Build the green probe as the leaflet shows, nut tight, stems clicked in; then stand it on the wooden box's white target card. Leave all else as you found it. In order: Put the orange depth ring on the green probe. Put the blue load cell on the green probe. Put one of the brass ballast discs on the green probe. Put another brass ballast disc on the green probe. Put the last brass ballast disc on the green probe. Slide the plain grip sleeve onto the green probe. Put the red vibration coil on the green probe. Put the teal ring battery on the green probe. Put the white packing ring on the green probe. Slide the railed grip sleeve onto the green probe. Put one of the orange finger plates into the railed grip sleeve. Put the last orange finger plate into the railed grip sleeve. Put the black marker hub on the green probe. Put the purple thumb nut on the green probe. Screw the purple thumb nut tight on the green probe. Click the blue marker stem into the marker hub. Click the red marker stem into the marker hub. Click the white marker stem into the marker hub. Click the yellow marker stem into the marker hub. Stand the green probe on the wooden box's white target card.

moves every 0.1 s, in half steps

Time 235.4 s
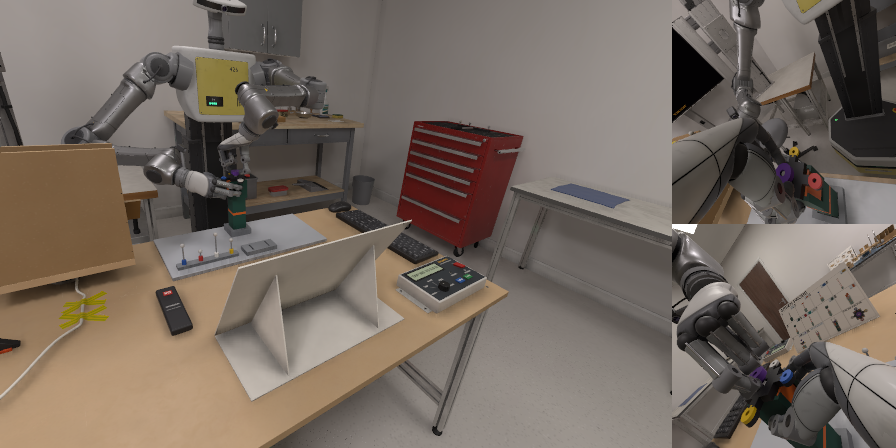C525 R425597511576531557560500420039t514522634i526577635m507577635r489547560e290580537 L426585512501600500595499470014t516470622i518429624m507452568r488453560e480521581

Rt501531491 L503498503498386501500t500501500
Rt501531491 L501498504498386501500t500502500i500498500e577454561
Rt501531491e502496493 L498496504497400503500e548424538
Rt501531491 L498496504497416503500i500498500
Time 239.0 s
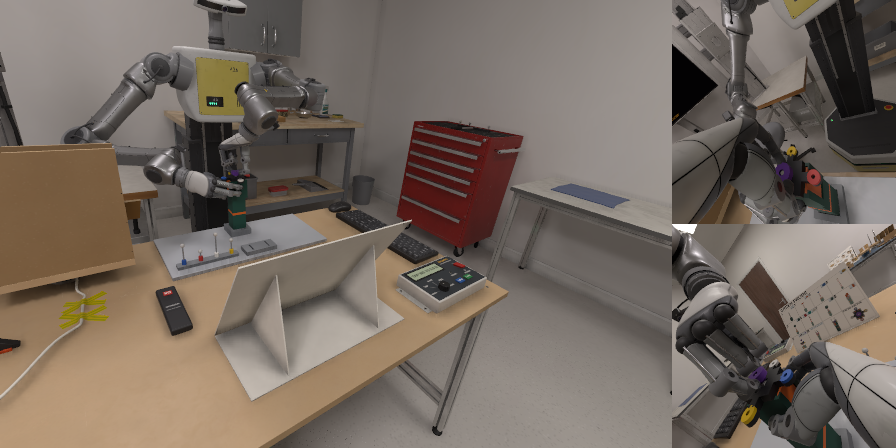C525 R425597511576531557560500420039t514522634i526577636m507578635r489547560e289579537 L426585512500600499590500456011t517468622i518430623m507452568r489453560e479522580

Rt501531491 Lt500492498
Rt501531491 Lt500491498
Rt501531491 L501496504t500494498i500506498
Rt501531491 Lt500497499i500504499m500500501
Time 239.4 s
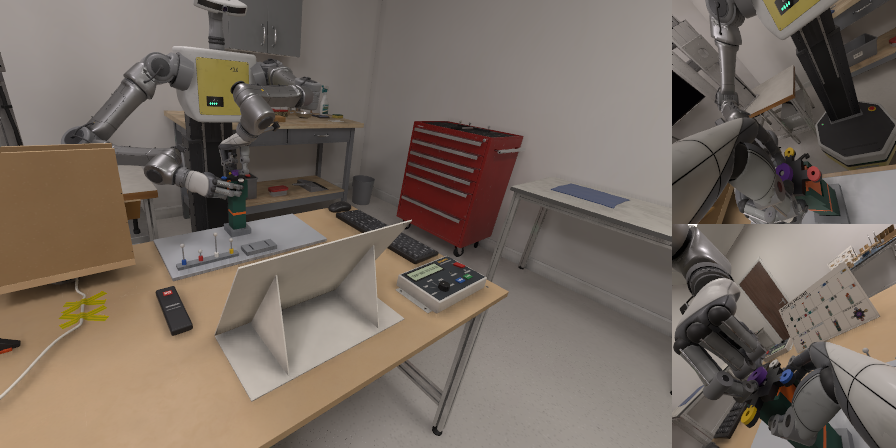C525 R425597511576531557560500420039t514522634i526577636m507578635r489547560e289579537 L426585513500600500588500452012t517468622i518430624m507451567r489453560e475522578

Rt501531491 Lt500497499r500501501
Rt501531491 L497496503m500501502r500501502
Rt501531491 Lt500496499
Rt501531491
Rt501531491
Rt501531491
Rt501531491
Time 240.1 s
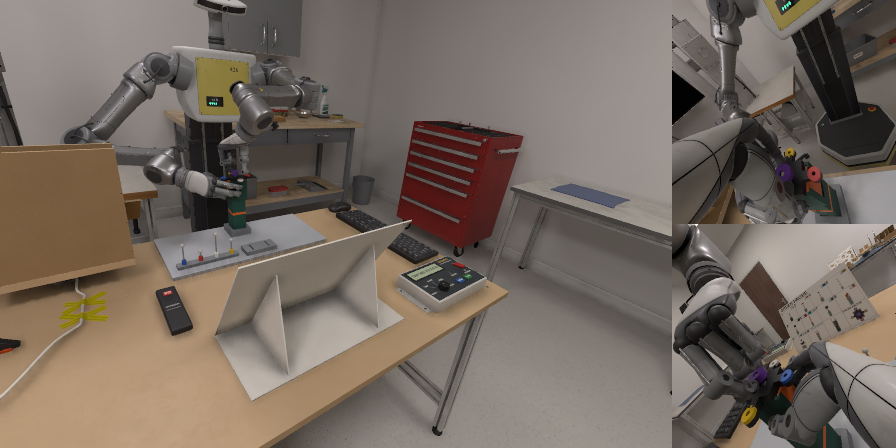C525 R425597511576531557560500420039t514522634i526577636m507578635r489547560e289579537 L426585512500600500588500452012t516469622i518430624m507452569r489454562e474522577

Rt501531491 L500496503500496500500t500498499i500502499
Rt501531491 L498498504500490500500t500499500i500501500
Rt501531491 L500498503500462500500t500501500i500499500e531494516
Rt501531491 L500498503500422500500
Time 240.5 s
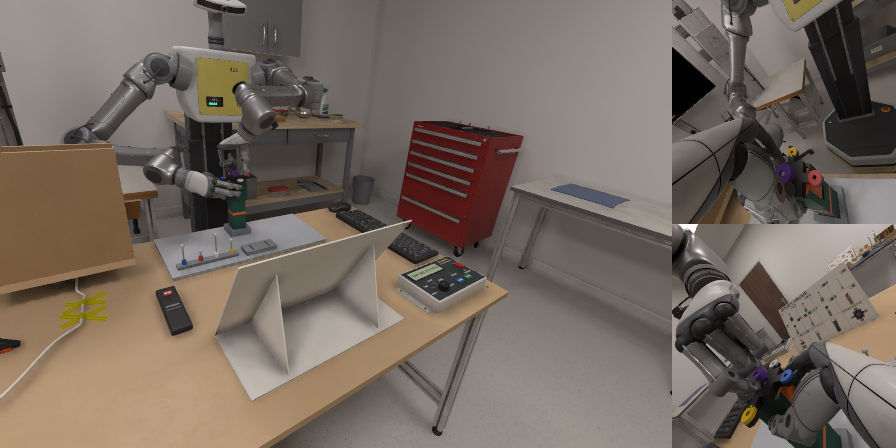C525 R425597511576531557560500420039t514522634i526577636m507578635r489547560e289579537 L425585512501600501595500468014t516471622i518429624m507452570r489454562e477521579

Rt501531491 L503498503500394500500t500501500i500498500
Rt501531491 L504498505497386500500t500501500e587466563
Rt501531491e503494495 L501498504496392501500t500502500i500497500e565436550
Rt501531491 L498496504497406503500m500500502r500501501
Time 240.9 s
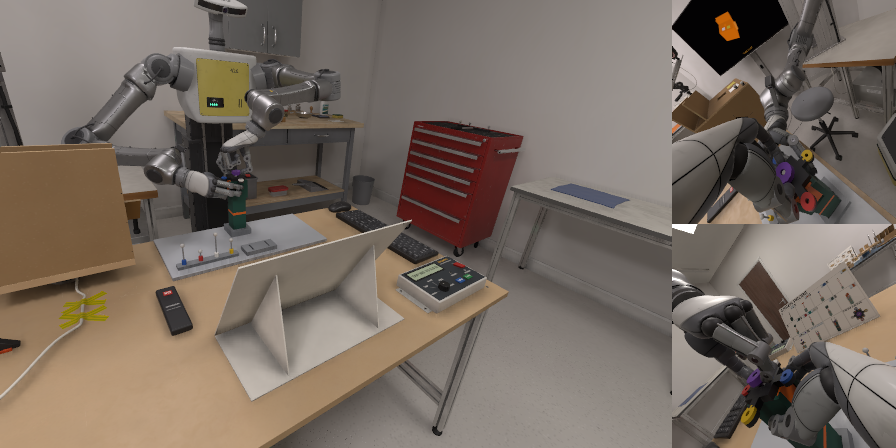C525 R425597511576531557560500420039t514522634i526577636m507578635r489547560e289580537 L426585512502600501590498543017t516473622i518426624m507452570r489454562e494513590

Rt501531491 L497496505497420503500m500501506r500502505e526454525
Rt501531491e505500496 L496500508497422503500m500501507r500502507e526530528
Rt501531491 L498500507497412503500m500500506r500501506e525606533
Rt501531491 L501500504497400503500m500500505r500501504
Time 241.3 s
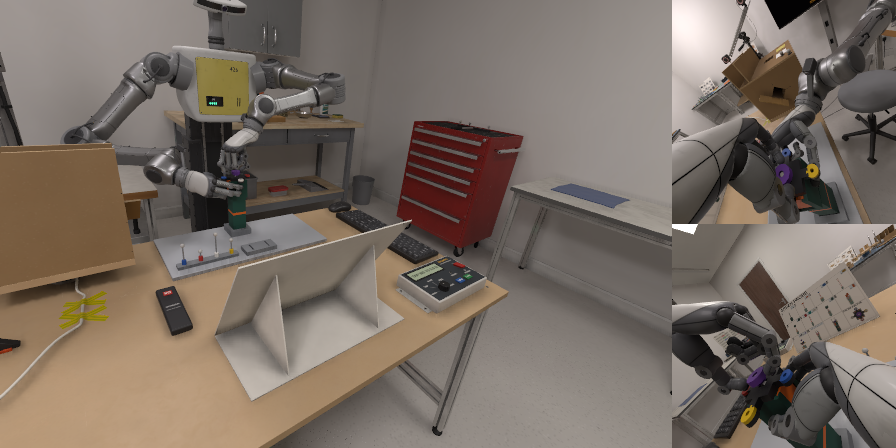C525 R425597511576531557560500420039t514522634i526577636m507578635r489547560e289579537 L425585513501600502558498581018t516473622i518425624m507453577r489456569e499516596

Rt501531491 L501498502497388500500
Rt501531491 L497498500496384498500
Rt501531491 L497498500497382497500r500500501
Rt501531491 L498498501497388497500e427544447
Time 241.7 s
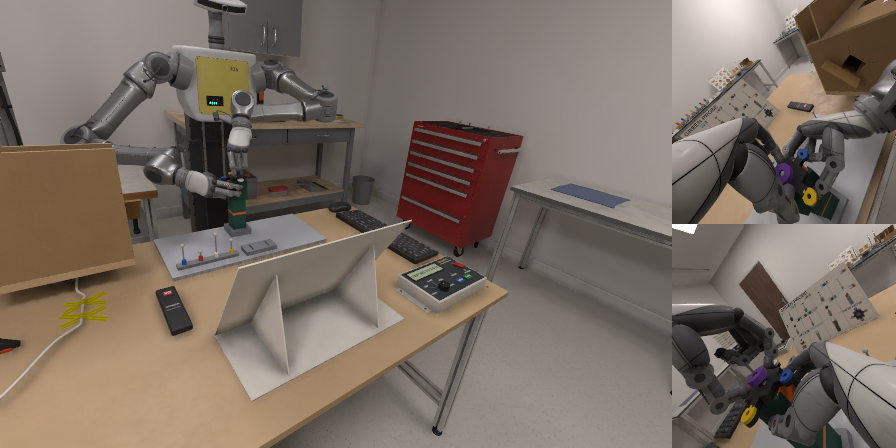C525 R425597511576531557560500420039t514522634i526577636m507578635r489547560e289579537 L425585512499600501473499596018t516473622i518425624m507453580r489457571e492532593

Rt501531491 L500498503497426497500
Rt501531491 L500498503
Rt501531491 L503498503500494497500
Rt501531491
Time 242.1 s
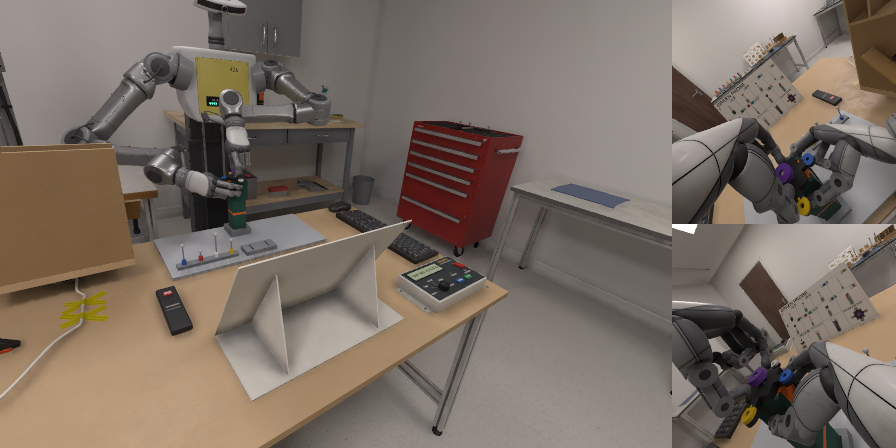C525 R425597511576531557560500420039t514522634i526577636m507578635r489547560e290579537 L426585512499600500452500587018t516473622i518425624m507453580r489457571e486535588

Rt501531491 Lt501498500i500502500
Rt501531491 L498498501500502500500t501495500i500505500
Rt501531491 L500498503500504500500t501495500i500505500
Rt501531491 L500498503500508500500t501495500i501505500
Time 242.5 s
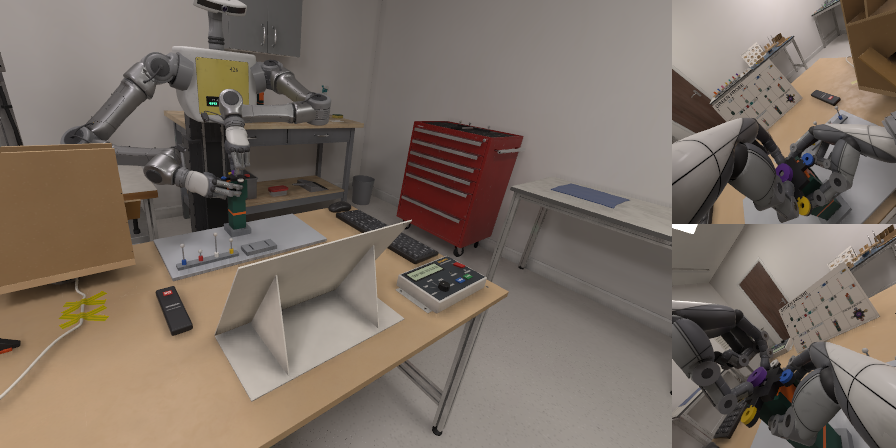C525 R425597511576531557560500420039t514522634i526577636m507578635r489547560e289579537 L425585512500600500453500588013t516470622i518429624m507453580r489457571e486535588

Rt501531491 L501498504499520498500t500498499i500502499
Rt502531491 L501498502500556500500t500495498i501506497m500500499r500500498e539476525
Rt502531491 L503498503500592500500t500492497i501510495m500500496r500500497
Rt502531491 L503496503500614500500t501491498i502510496r500500497
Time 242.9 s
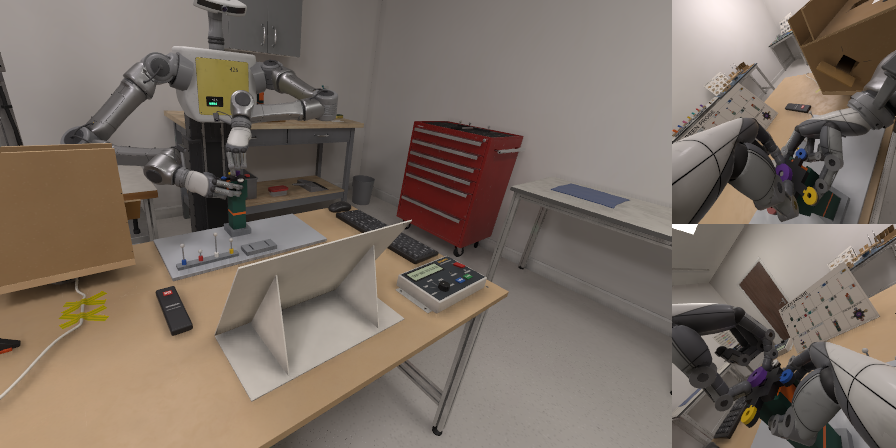C525 R425597511576531557560500420039t514522634i526577636m507578635r489547560e289579537 L425585512501600501487499599011t517469622i518430623m507453578r489457570e493531593

Rt502531491 L501496504500618503500t501490498m500500496r500500497
Rt502531491 L500496503500608503500t500491498m500500497r500500497e530428517
Rt502531491 L501496502500596503500t500491498m500500497r500500497e508406494
Rt502531491i497484496 L503496500500588503500t500491497m500500497r500500497
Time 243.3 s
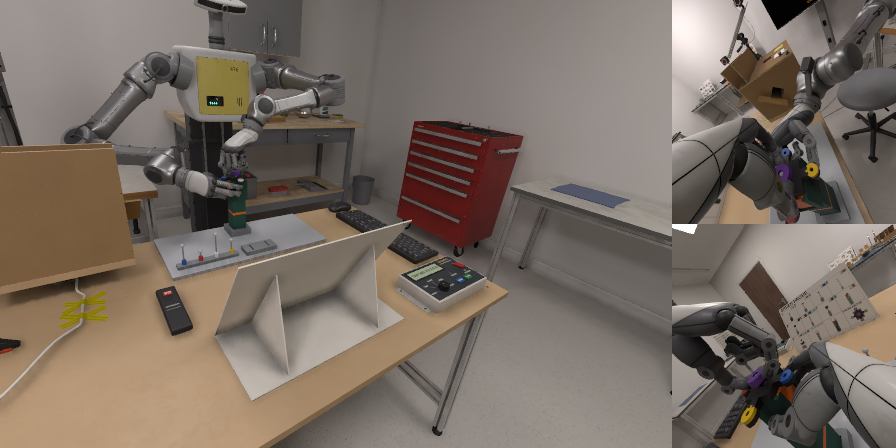C525 R425597511576531557560500420039t514522634i526577636m507578635r489547560e289579537 L426585513502600501565498576011t517469622i518430623m507453573r489457565e499517596

Rt502531491 L504496499500582503500t500491497m500500497r500499497
Rt502531491 L502494499500580503500t500491498m500500497r500499497e476524478
Rt502531491m500485495 L498496501501588502500e463572468
Rt502531491 L498496504503604503500t500491498m500499498r500499498
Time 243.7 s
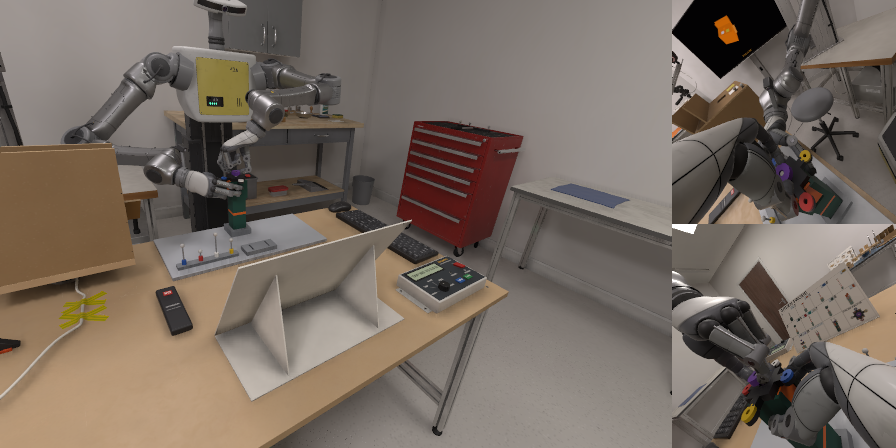C525 R425597511576531557560500420039t514522634i525577636m507578635r489547560e289579537 L426585512502600499597499525011t517469622i518430623m507453570r489456562e495517592

Rt501531491 L497496503503616503500
Rt501531491 L496496501503620500500e386512421
Rt501531491 L495496504503598500500t500491497m500499499r500498499
Rt501531491 L495494504503556500500e430488457
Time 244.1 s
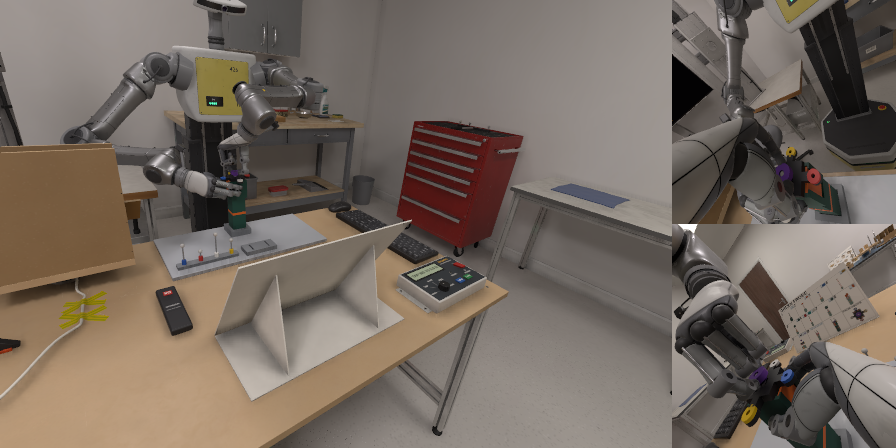C525 R425597511576530557560500420039t514522634i525577636m507577635r489547560e289579537 L426585512499600499589500454011t517468622i518430623m507452568r489454560e477522579

Rt501531491
Rt501531491
Rt501531491
Rt501531491i499484496 L498496504500496500500t500495499i500505499
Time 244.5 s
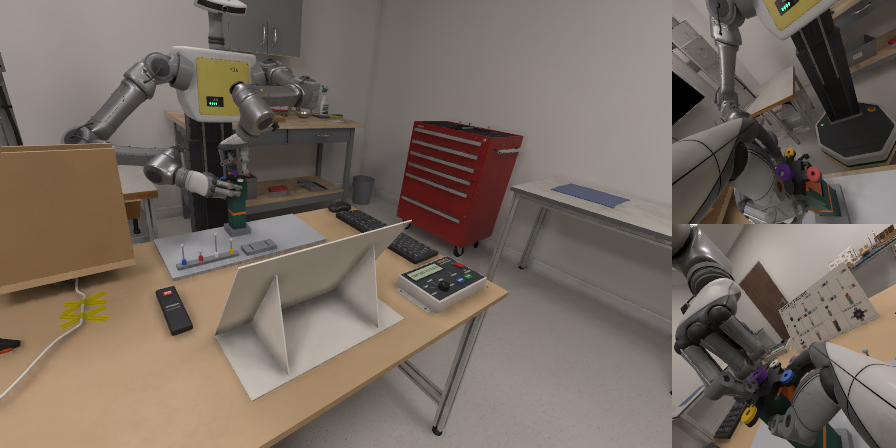C525 R425597511576531557560500420039t514522634i525577636m507577635r489547560e289579537 L426585512500600500587500451012t517468622i518430623m507451568r489453560e474521577

Rt501531491 L497496503500488500500t500499500i500501500
Rt501531491 L500496503500466500500t500501500i500499500
Rt501531491 L500498503499428498500
Rt501531491 L503498503499396498500t500500499i500499499e591486562
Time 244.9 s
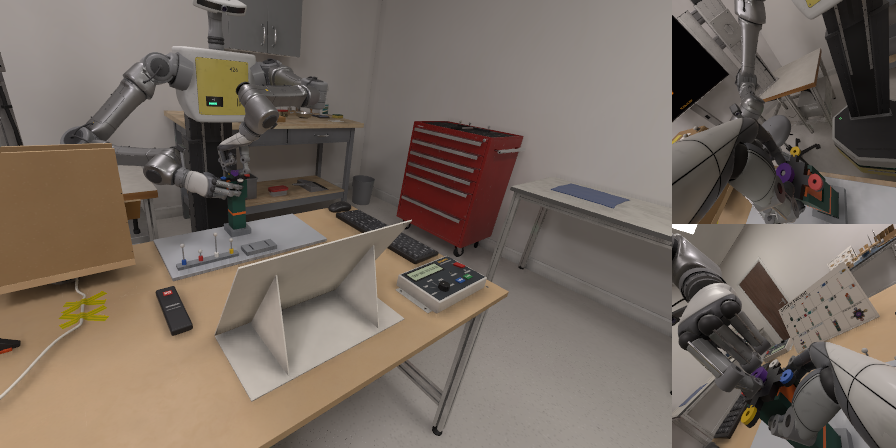C525 R425597511576531557560500420039t514522634i526577636m507577635r489547560e289579537 L426585512501600500599499485015t516471622i518429624m507451568r489453560e481521582

Rt501531491 L504498505500386500500t500501500i500499500
Rt502531491 L501496504498390501500t500502500i500497500e567438551
Rt502531491 L498498504497406503500e540426532
Rt502531491 L497496505497418503500m500500501r500501501e525440523
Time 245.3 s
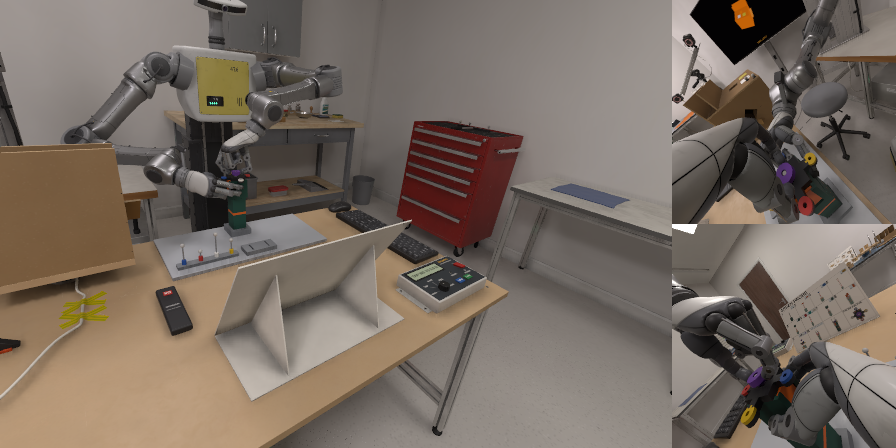C525 R425597511576531557560500420039t514522634i526577636m507577635r489547560e289579537 L426585512502600501588498548017t516472622i518426623m507451568r489453560e495509591

Rt502531491e503502495 L496500508497422503500m500501505r500502505e527520527
Rt502531491 L498500507498414501500i499500500m500502508r500501506e526600531
Rt502531491 L501500504497400500500m500501507r500501506
Rt502531491 L501500502496390501500m500500506r500501505
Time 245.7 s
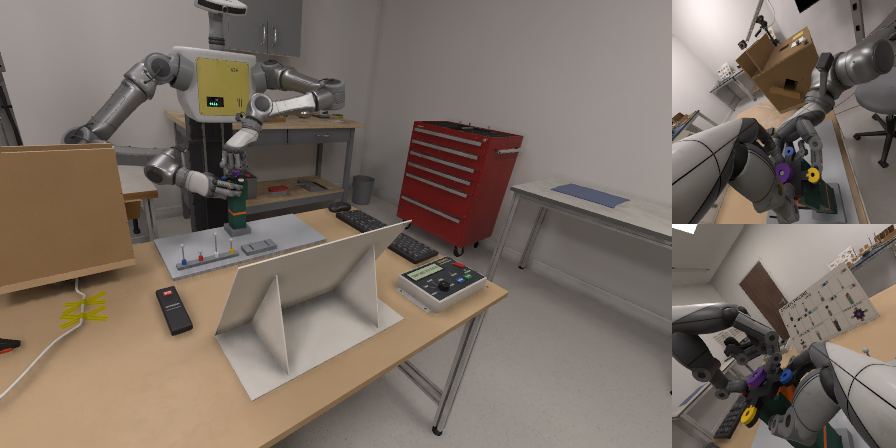C525 R425597511576531557560500420039t514522634i526577636m508577635r489547560e289579536 L426585513500600502544498590017t516473622i517426623m507453575r489455566e499521597

Rt502531491 L497498500496384498500r500502504
Rt502531491 L497500500497382497500m500500503r500501503
Rt502531491 L498498501497386497500
Rt502531491 L500498503497422497500r500500501
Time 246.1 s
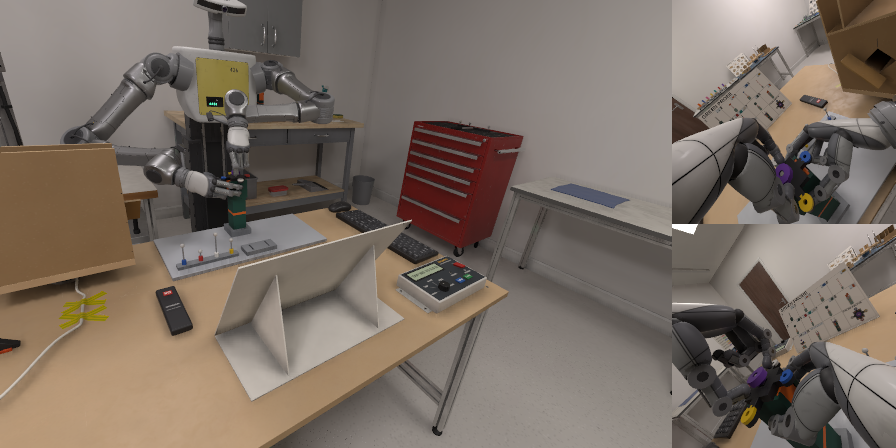C525 R425597511576531557560500420039t514522634i526577636m508577635r489547560e289579536 L425585512499600501465499594017t516473622i517426623m507453580r489457570e489534590

Rt502531491 Lr500500501
Rt502531491
Rt502531491
Rt502531491
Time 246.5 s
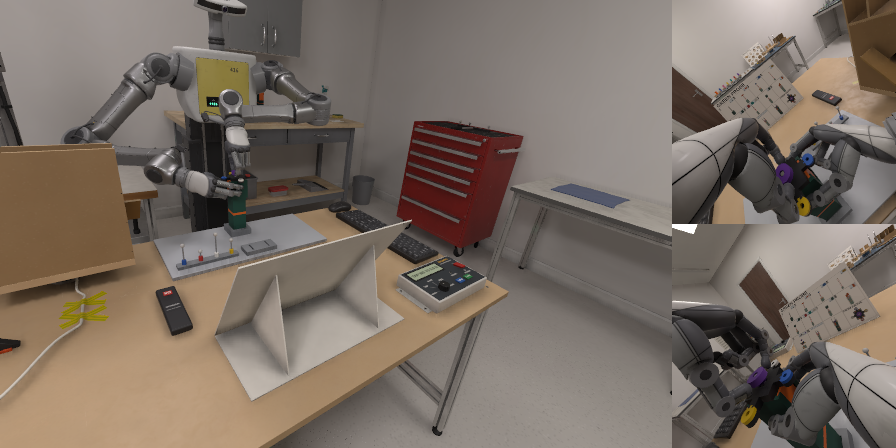C525 R425597511576531557560500420039t514522634i526577636m508577635r489547560e289579536 L426585512500600500452500588017t516473622i517426623m507453580r489457571e486536588

Rt502531491 L500498503
Rt502531491
Rt502531491 L503500503500498500500
Rt502531491
Rt502531491 L503500503500500500500
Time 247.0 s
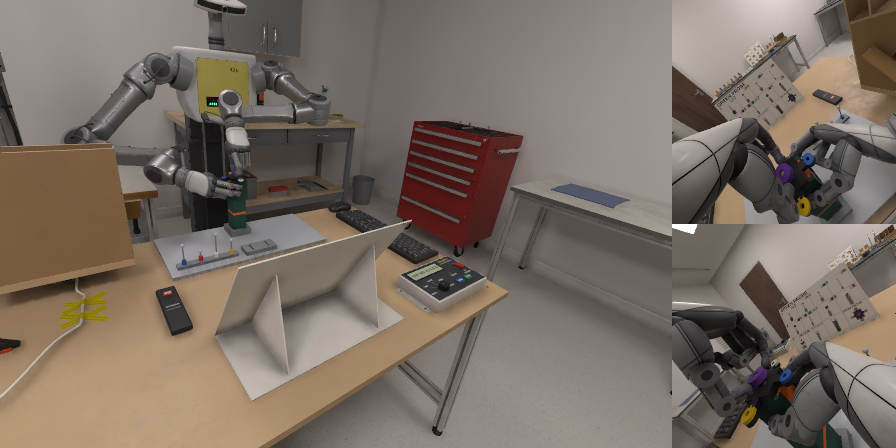C525 R425597511576531557560500420039t514522634i526577636m508577635r489547560e289579536 L426585512500600500452500587017t516473622i517426623m507453580r489457571e486536588

Rt503531491 L500498503
Rt503531491
Rt503531491 Lt500497500i500503500
Rt503531491 L501498504500502500500t501495500i501505500
Rt503531491 L501498504500506500500
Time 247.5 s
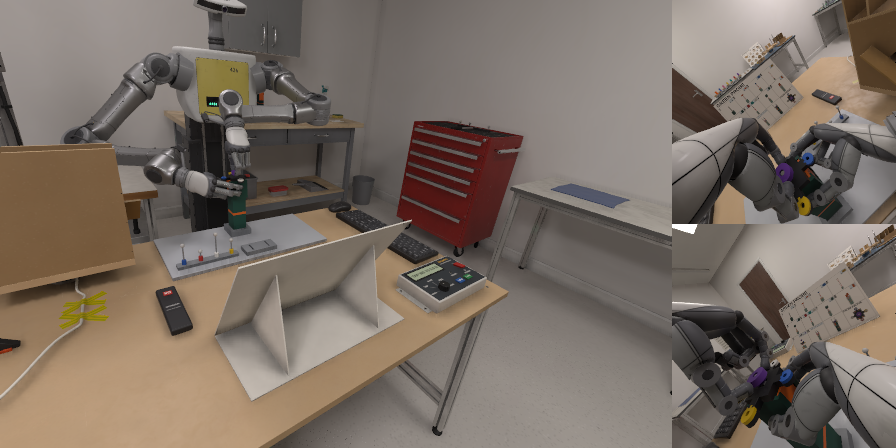C525 R425597511576531557560500420039t514522634i526577636m508577635r489547560e289579536 L426585512500600500453500588013t516470622i518429624m507453580r489457571e486536588

Rt503531491 L501498504500510500500t501495500i500502500
Rt503531491 L501498504500532500500t500498500i500503499
Rt503531491 L501498502500572500500t500495498i501507497m500500497r500500497e550472534
Rt503531491 L503498503500604500500t501492497i502511496
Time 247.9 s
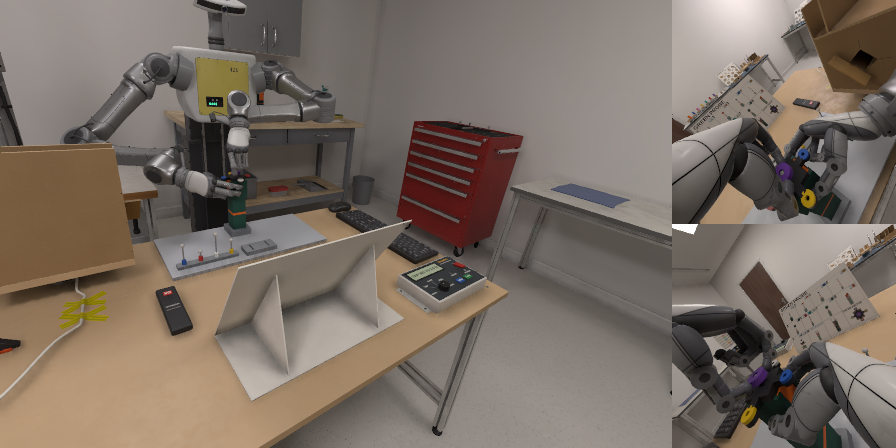C525 R425597511576531557560500420039t514522634i526577636m508577635r489547560e289579536 L426585512501600501485499599011t517469622i518430623m507453578r489456570e491533591

Rt503531491 L503498503500618503500t501492497i502510496m500500496r500500497
Rt503531491 L501498504500614503500t501491498m500500497r500500497e542436528
Rt503531491 L500496503500602503500t500491498m500500497r500500497e519416505
Rt503531491 L500496503500592503500t500491498m500500497r500500497e500402487
